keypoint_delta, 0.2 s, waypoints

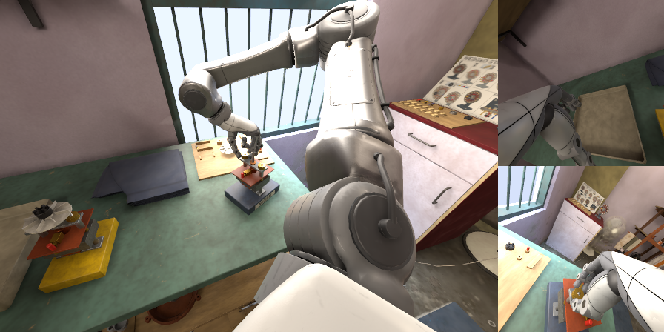R -13 342 493, 2 100 2, 98 -2 22, 19, tips 16 32 134, 26 67 136, 6 67 135, -11 47 60. L -599 224 117, 0 100 0, 81 0 -59, 104, tips 9 10 133, 25 -112 135, 6 -113 135, -11 -113 131. Base. Head -54 38. Camera 499, 0 62 78, 100 0 0

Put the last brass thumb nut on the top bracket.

R500500501503499481498499514t500498500i500502500m500503500r500500500 L500500500
